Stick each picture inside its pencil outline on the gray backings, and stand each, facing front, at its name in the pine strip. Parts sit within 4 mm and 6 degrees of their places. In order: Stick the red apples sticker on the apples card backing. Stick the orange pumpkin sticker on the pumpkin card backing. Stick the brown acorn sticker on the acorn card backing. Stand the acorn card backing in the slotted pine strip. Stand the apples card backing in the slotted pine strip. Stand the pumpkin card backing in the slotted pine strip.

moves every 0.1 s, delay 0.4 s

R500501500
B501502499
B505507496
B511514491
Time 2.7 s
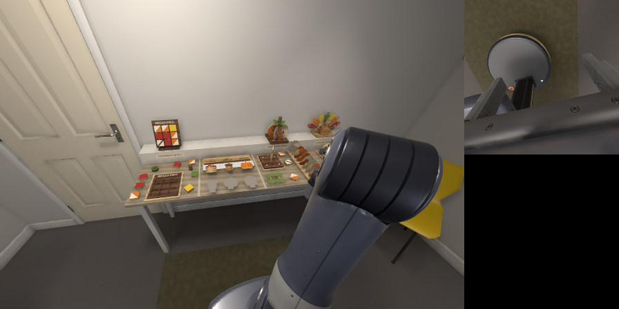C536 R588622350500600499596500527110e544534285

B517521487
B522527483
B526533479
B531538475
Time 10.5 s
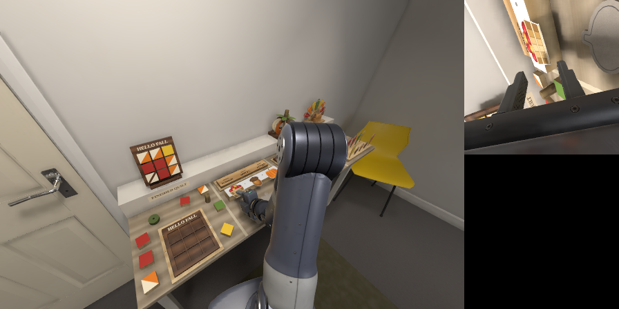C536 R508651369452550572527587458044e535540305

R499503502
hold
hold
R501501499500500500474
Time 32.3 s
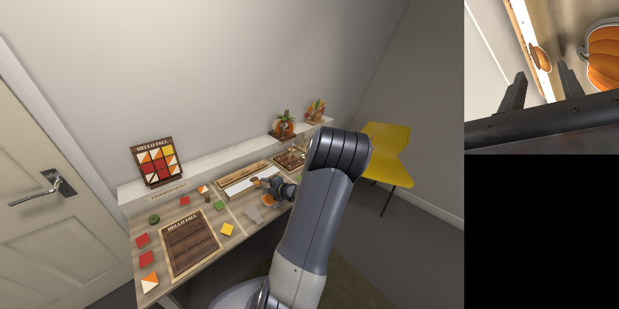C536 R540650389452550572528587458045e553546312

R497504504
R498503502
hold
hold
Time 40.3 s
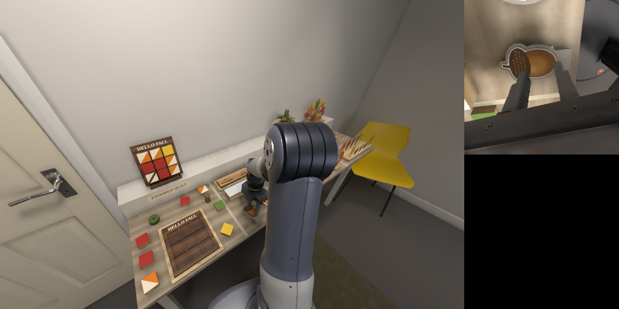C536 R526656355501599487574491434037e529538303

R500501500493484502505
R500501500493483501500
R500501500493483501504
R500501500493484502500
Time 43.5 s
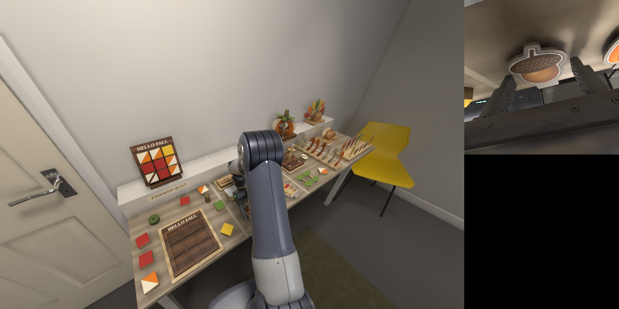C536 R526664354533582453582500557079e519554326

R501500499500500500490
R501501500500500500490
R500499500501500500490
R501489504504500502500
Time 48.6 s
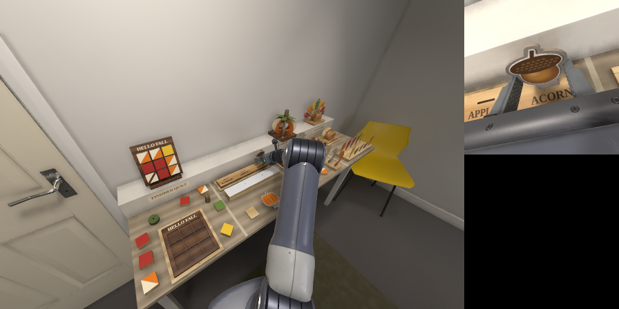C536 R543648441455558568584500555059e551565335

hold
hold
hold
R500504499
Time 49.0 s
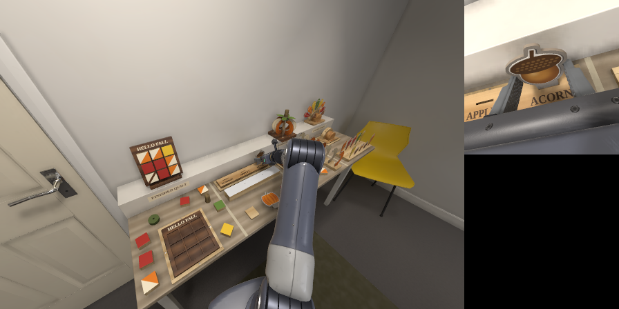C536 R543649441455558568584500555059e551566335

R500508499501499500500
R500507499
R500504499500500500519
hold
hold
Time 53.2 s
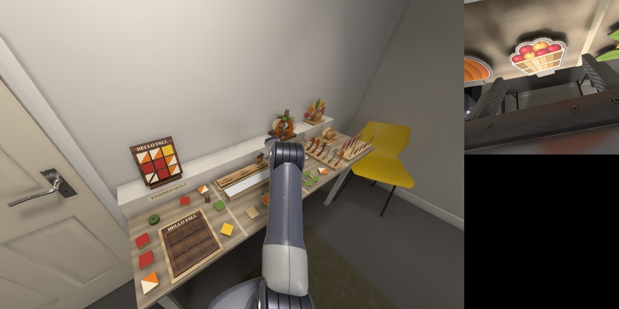C536 R575655393539582458574500568108e542572341

R503515495
R502510497
R502506498
R501503499
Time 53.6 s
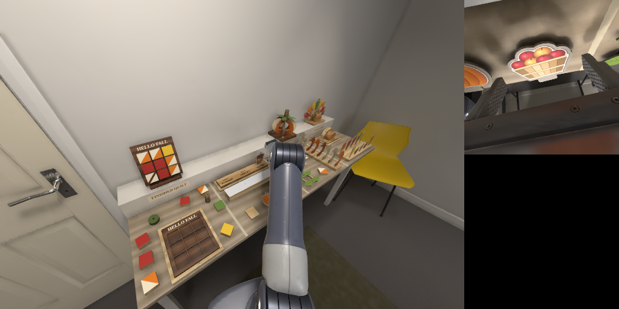C536 R577660391538582457574501567108e543573342

hold
R500501499500500500460
R500501499500500500460
R500500499500500500460
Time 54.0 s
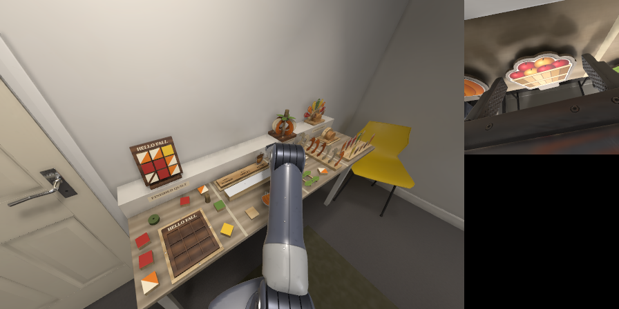C536 R577664390538582457574500567108e544574343

R500500499500500500460
R500500499500500500490
R500501499500500500490
R499499500501500500490
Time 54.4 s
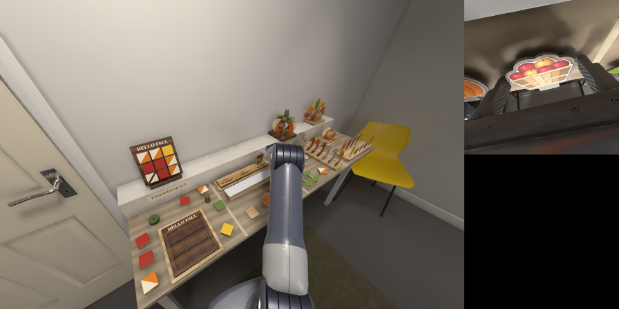C536 R577664390538582457574501567093e544575343

R498489502503502502500
R496478504506504504500
R493473507509506507500
R490473509512507509500
R488476510514506510500
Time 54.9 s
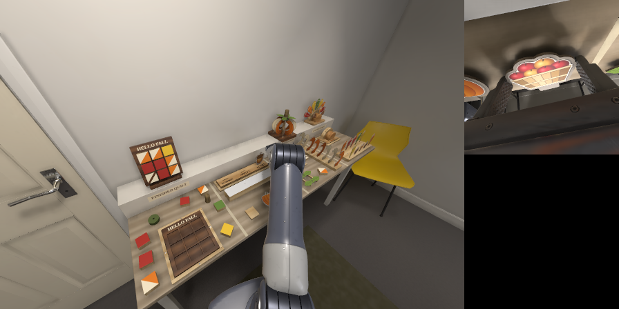C536 R577664390538582457574500567091e544574343

R486480510514505511500
R484483510515504511500
R483486509515502511500
R482488508515501510500
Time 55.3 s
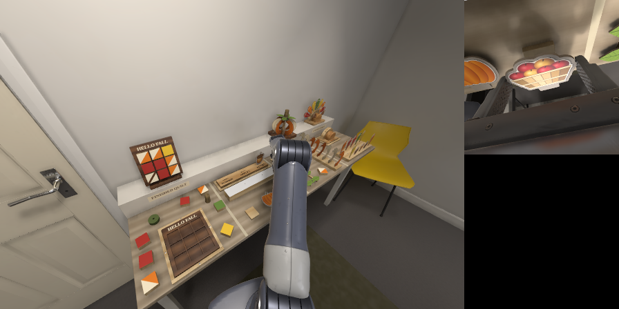C536 R574653393527590465580499561091e545567337

R481490508516501510500
R481491508516500511500
R481491507516500511500
R482492507516500510500
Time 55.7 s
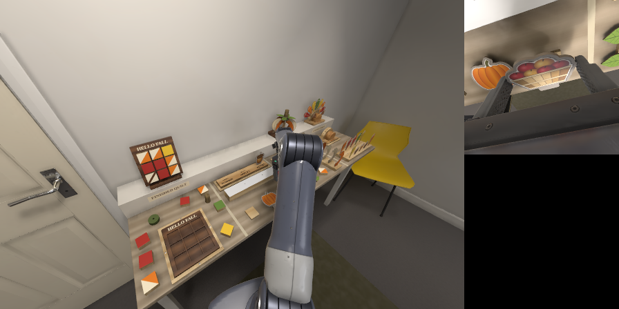C536 R567645398510598485583500556091e545558329

R482493507516500510500
R482494506516500510500
R482494505516500510500
R483494505515500510500
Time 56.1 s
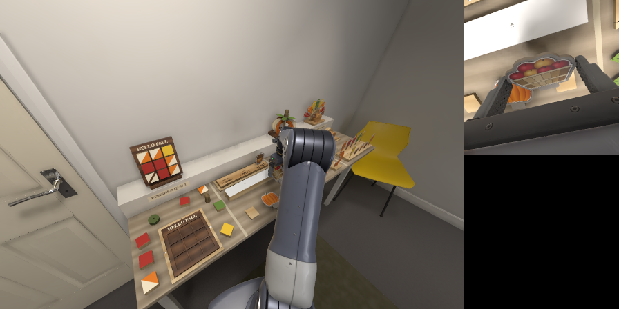C536 R559641402494600508583500555091e545550321

R483495505516499511500
R482496505516499511500
R482496505516500510500
R480497507515500510500
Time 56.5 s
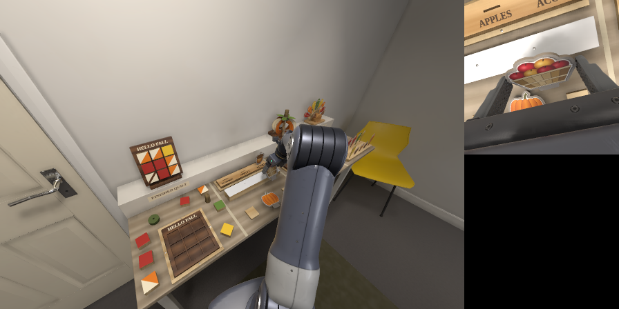C536 R551638405480593531583499555091e544545314

R476498510515500510500
R468501517514500510500
R462503523512500508500
R458506527508500506500
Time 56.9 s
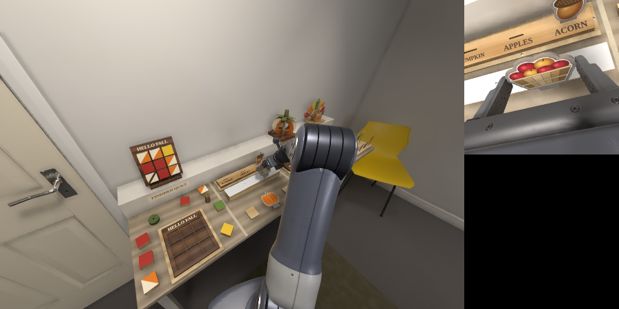C536 R543636407466579551583499556091e544543310

R460507528505500503500
R472512521
R485515514501500501500
R495511506
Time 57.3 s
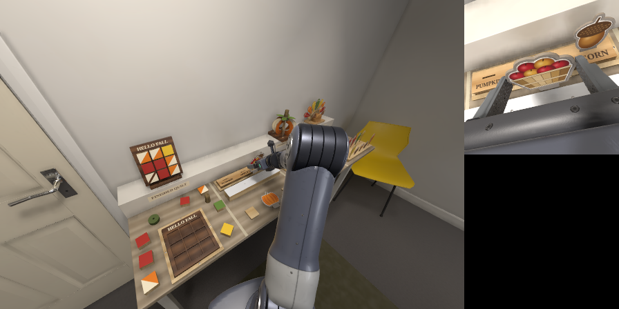C536 R530636414457562566583500555091e542545313

hold
R500500499
hold
R500501499
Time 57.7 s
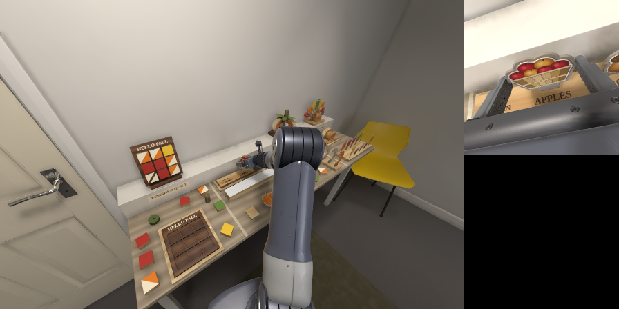C536 R518641424455558568583500555091e538550322

R500504497
R501507496
R501506497
R500505500
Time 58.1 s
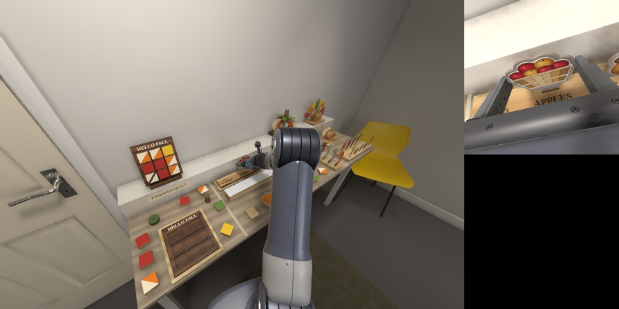C536 R518642424455558568583500555091e538551323

R499504501
R498504501
R499503501
R500503500
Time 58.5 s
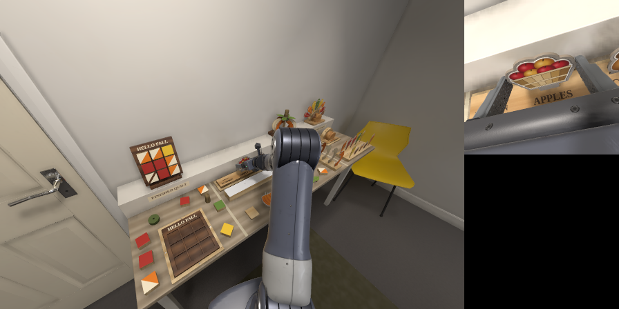C536 R518644423455557568583500555091e538551323

R500504499
R501505499
R500503499
hold
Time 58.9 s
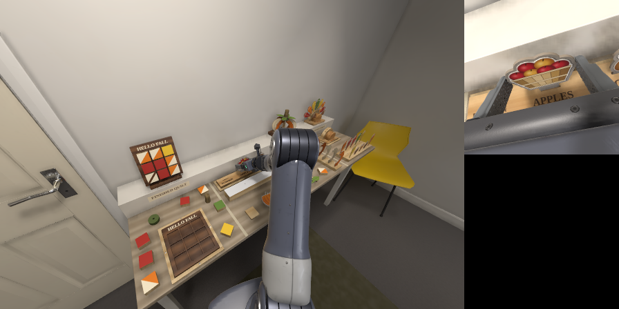C536 R517645424455558568583500555091e538552324

hold
R501505498
R501508498
R501508499
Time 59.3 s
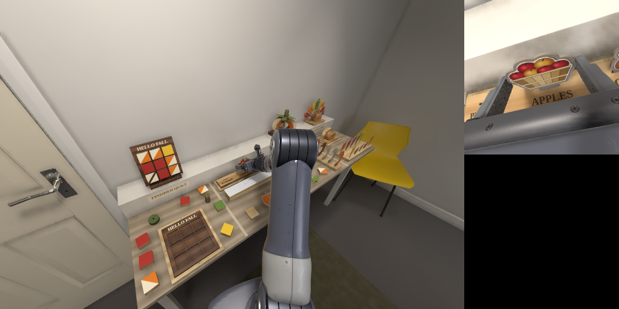C536 R517646424455557568583500555091e538553325

R500505499500500500517
hold
hold
hold
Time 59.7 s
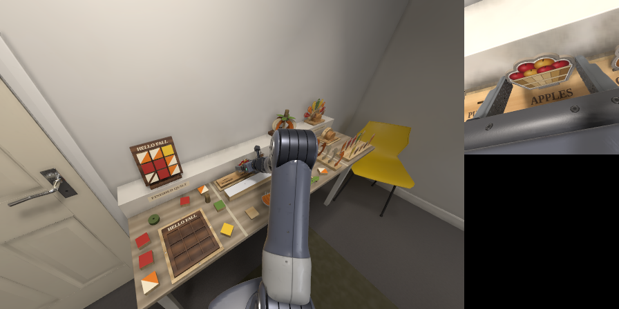C536 R517648424455557568583500555091e538553326

R501499498
R506495490
R513489481
R520484470499501499500
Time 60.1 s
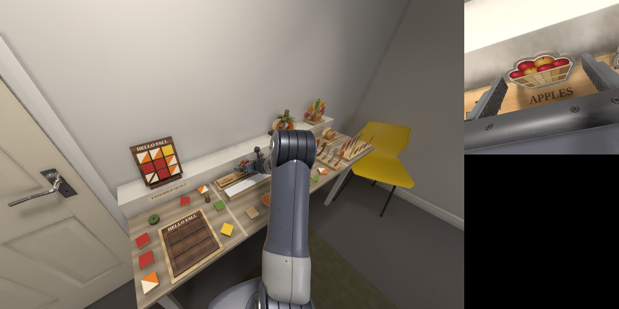C536 R517649424455558568583500555108e538554326

R523482464497501498500
R520489467491500495500
R516498473486500493500
R513504480484501491500
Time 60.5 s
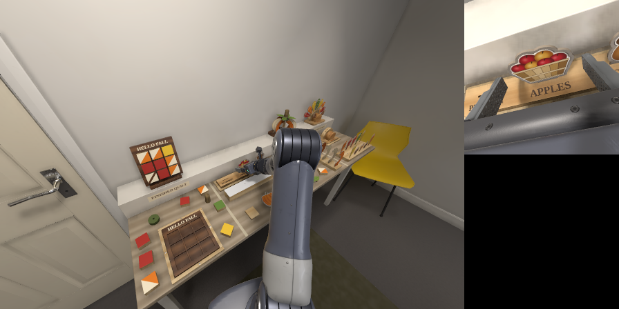C536 R520646420455557568583500555108e539551323

R511506484484501490500
R510507486483501490500
R510507486483501491500
R510508486484502491500
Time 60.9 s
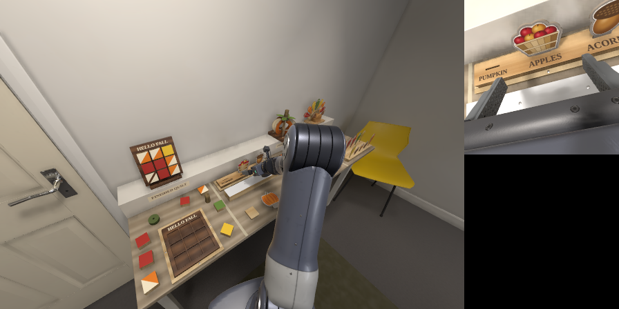C536 R529641406460568561584501555108e541543311

R509508486484502491500
R509508486483501490500
R510507486483501490500
R510507486484501491500
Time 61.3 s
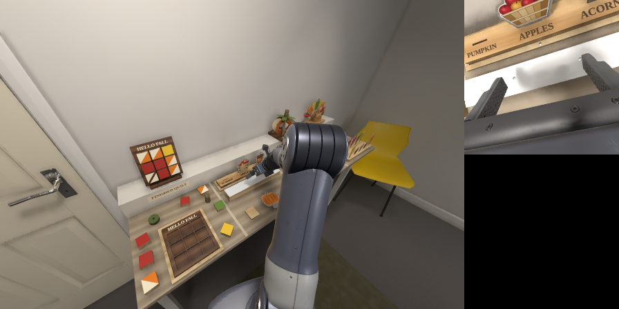C536 R533644400471586543585502553108e539542309

R510507486484501491500
R509507486484501491500
R509508486484501491500
R509508486484501491500
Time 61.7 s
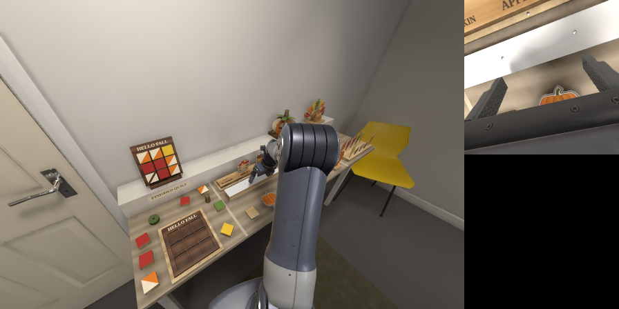C536 R537647394485597521586502551108e537543312

R509507486484501491500
R509507486484501491500
R509507486484501491500
R509508486484501491500
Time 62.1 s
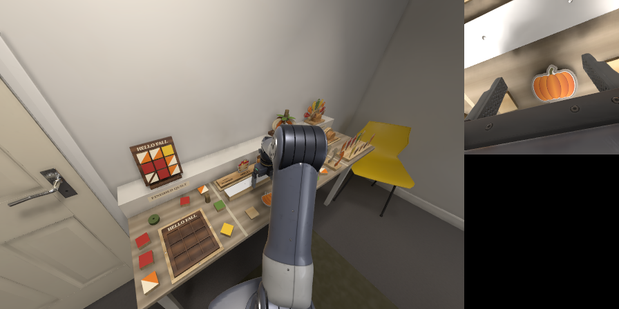C536 R542649388499600497587502549108e536547318

R509508485484501490500
R509507486484501491500
R509506487485501492500
R506504491491501495500
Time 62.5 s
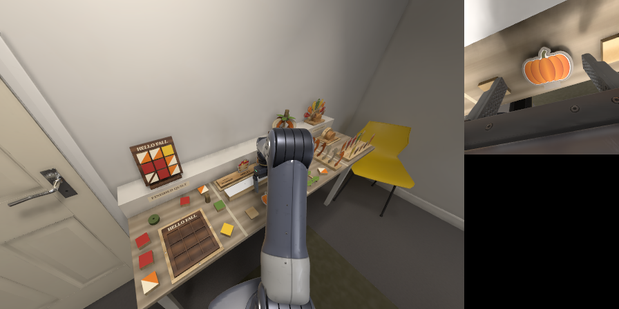C536 R546652382513596473588502547108e535553326

hold
hold
hold
hold
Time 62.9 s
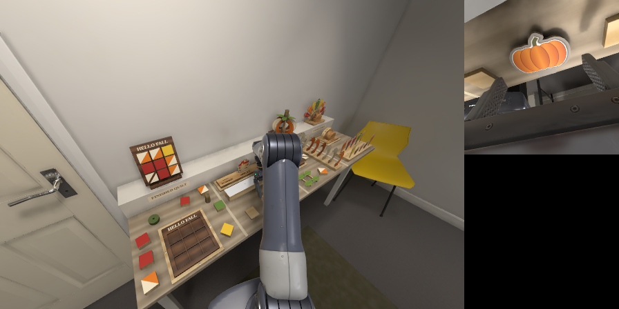C536 R550655377524584452589500545108e534561333

hold
R501502500
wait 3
R501509496499500499500
R502518493
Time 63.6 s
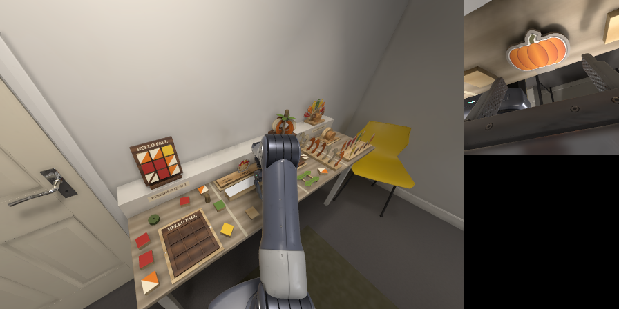C536 R550655376525582449589500545108e533562334

R502519493
R502515495
R501510497
R501506498
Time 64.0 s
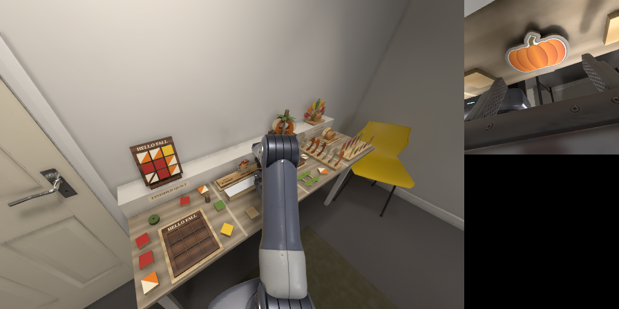C536 R550657375526582449589500545108e534562335

R501503498
hold
hold
R500500500500500500460
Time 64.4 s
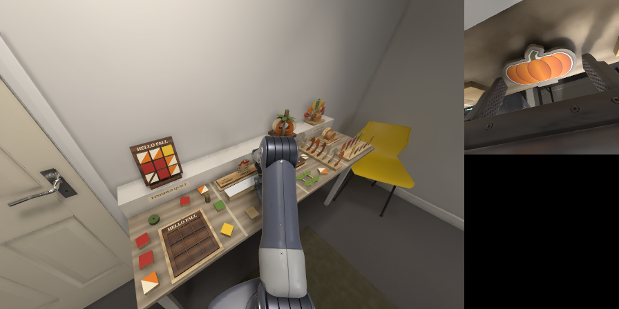C536 R551663373526581448589500545108e534564337

R500501500500500500460
R500501499500500500460
R500500499500500500460
R499499500501500500490
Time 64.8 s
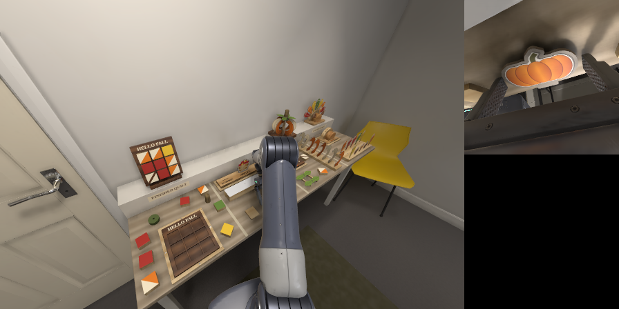C536 R551664373526582448589500545108e534564337

R497490501503498502490
R493479502506497504490
R489474505510495506500
R486475506513494507500
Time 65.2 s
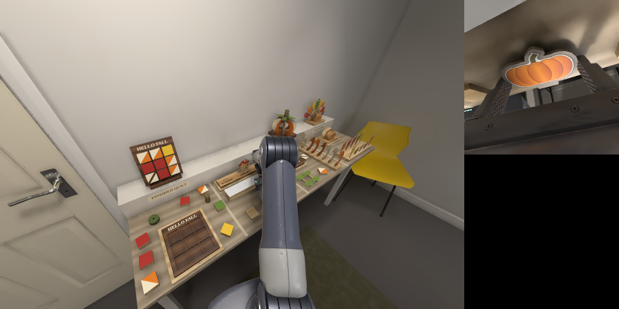C536 R551664373526581448589500545094e534565337

R483478507515495508500
R483482508516496509500
R483485509516497510500
R483488508516499510500
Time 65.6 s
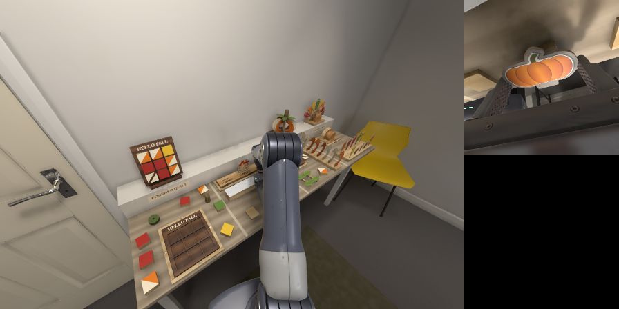C536 R548656375524587457587500549094e533557330

R483491508515499510500
R483492508515500510500
R483493508516500510500
R483494507516500510500
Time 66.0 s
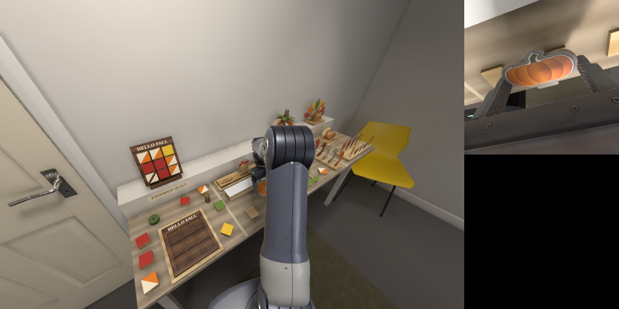C536 R541648378514597480584500555094e532547318

R483494507515500510500
R484494507515500510500
R484495507516500511500
R483495507516500511500
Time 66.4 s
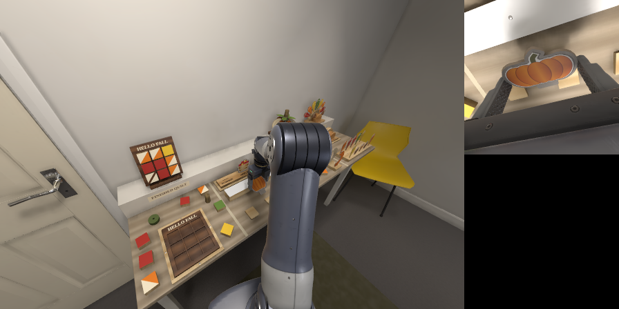C536 R533644382499600503584499555094e532541308

R484496506516500510500
R484496505516500510500
R484497506515500510500
R483497506515500510500
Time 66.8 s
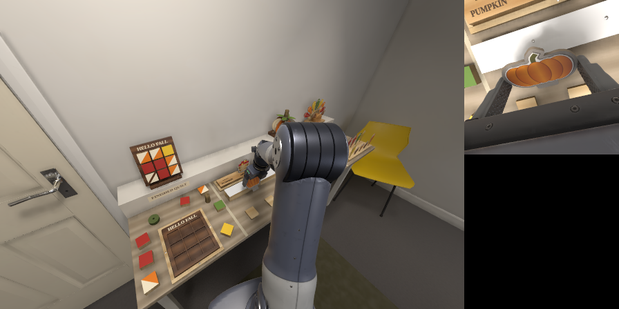C536 R526641385484595526584500555094e533538301

R481498508515499511500
R479499511515499510500
R472502518514500509500
R464503524512501508500
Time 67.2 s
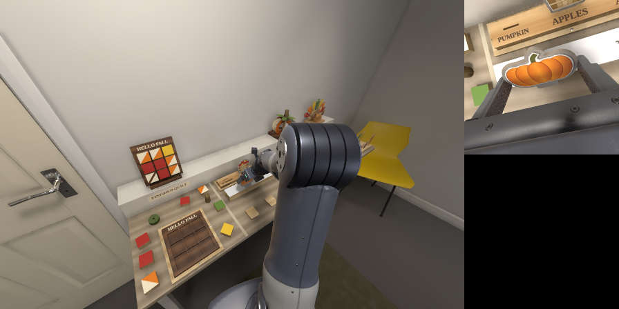C536 R518639388470583547584500555094e533536297

R461506528509500505500
R462507529505500503500
R472512524503500502500
R485515515
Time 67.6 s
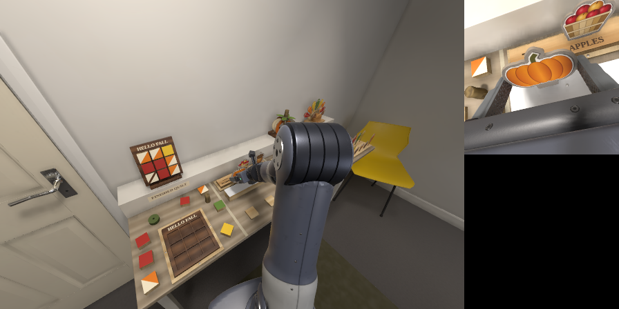C536 R508639394459566563584500555094e532538301

R493511507
R498504502
hold
hold
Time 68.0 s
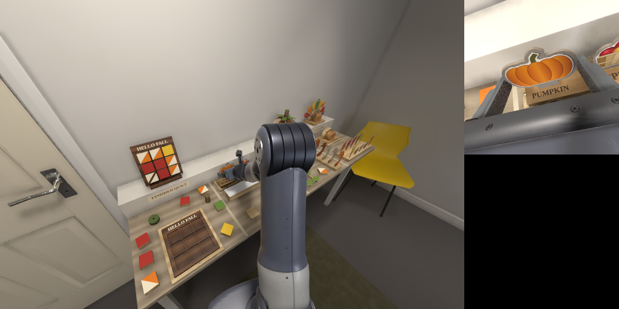C536 R493642405456558568584500554094e526543312

R501504498
R502506496500499501500
R502506498
R500505500
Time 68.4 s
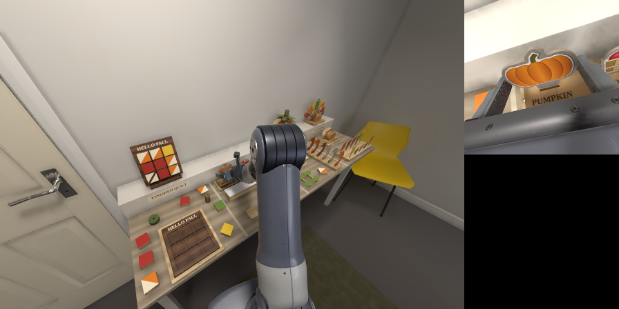C536 R491645407456558569584500554094e525545315

R499504501
R499504501
R499504501
R499503500
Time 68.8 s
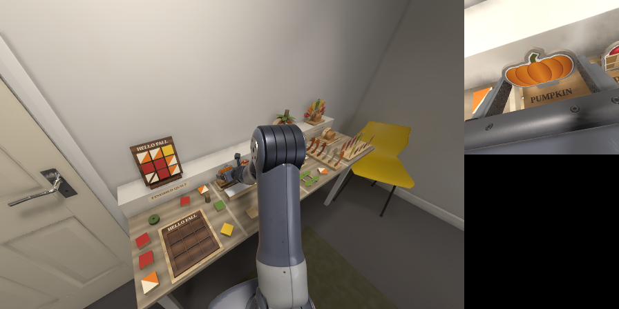C536 R492647406455557568583500555094e525546316

R500504499
R501506499
hold
R500505499
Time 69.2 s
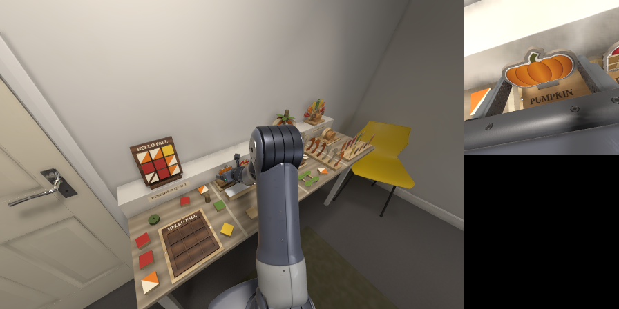C536 R491648407455557568583500555094e525547318

R500501499
hold
hold
R500505499
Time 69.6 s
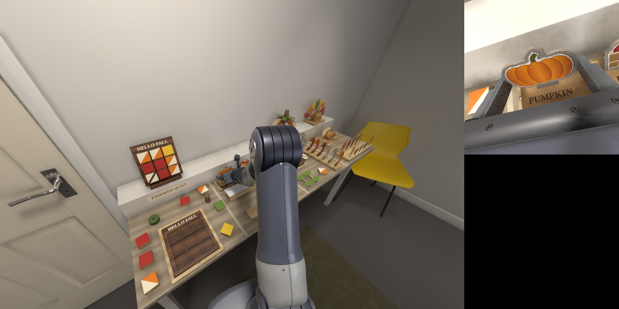C536 R491649407455557568583500555094e525547318

R501508499500501500500
R501508499
R500505499500500500516
hold
hold
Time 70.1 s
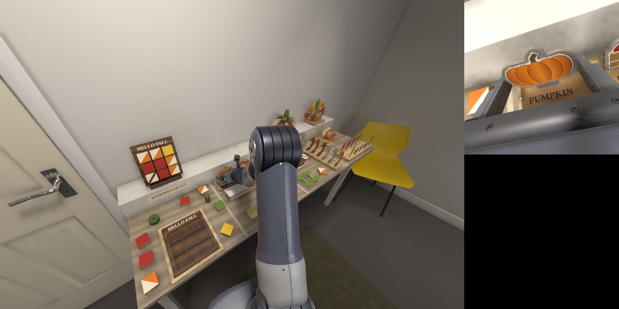C536 R491650407455557568583500555094e525548319

hold
R501500498
R506495490
R512489482
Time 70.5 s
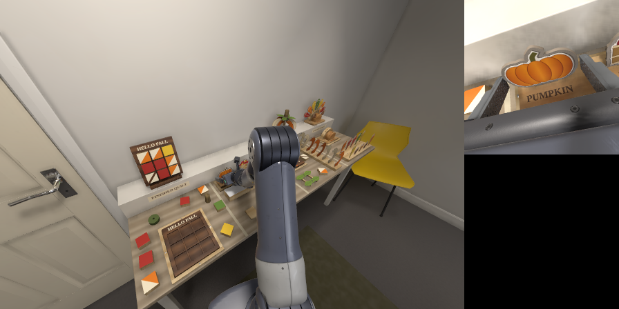C536 R491652407455557568584500555107e524549320

R516483476
R516480474
R517478474
R517478474
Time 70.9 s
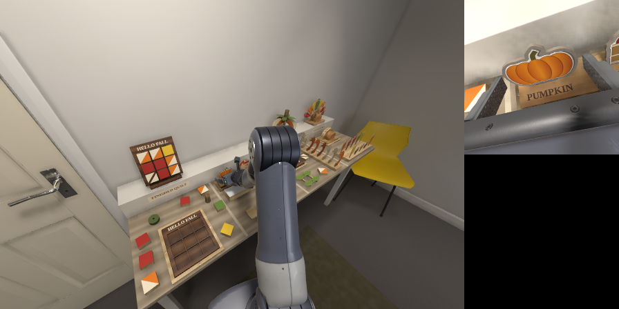C536 R492651405455557568584500555110e525548319

R517478474
R515480475
R509489485
R504498495
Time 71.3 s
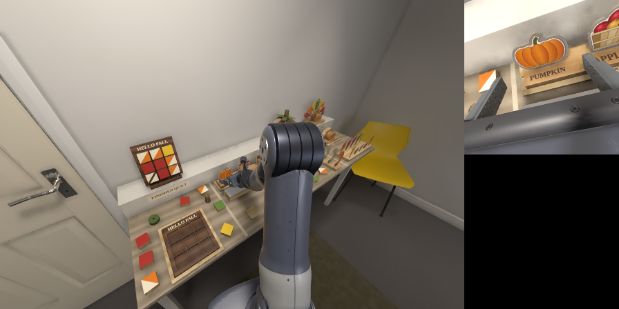C536 R499642395455557569584500555110e529540306

hold
hold
hold
hold
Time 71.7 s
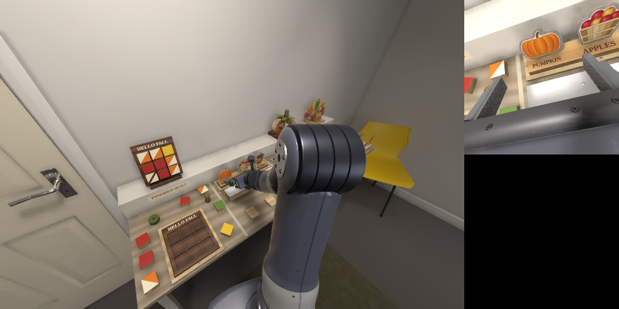C536 R505634386455557569584500555110e531535293

hold
hold
hold
hold
